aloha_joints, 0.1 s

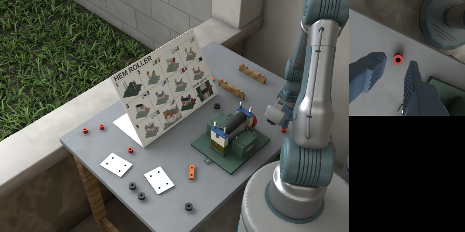R joints 48 30 131 3 22 -66, 295 -285 57, -2 5 -100, -25 97 5, 30. Torso joints 191. Base. Camera -291 669 1189, 56 -42 -72, -62 -78 -3
[0.835, 0.530, 2.279, 0.059, 0.380, -1.146, 0.34, 0.191, 0.000, 0.000, 0.000]

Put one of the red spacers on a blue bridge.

[0.835, 0.570, 2.277, 0.062, 0.343, -1.147, 0.34, 0.191, 0.000, 0.000, 0.000]
